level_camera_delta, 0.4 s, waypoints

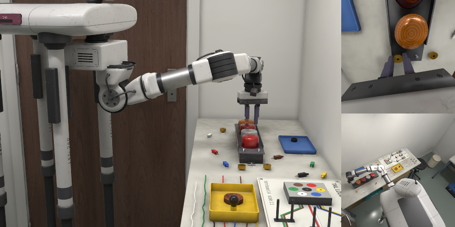R 321 476 1811, 0 100 -1, -99 0 -10, 24. Base. Camera 1389, 0 24 97, 100 0 0

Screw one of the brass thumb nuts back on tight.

R501499500500500499512
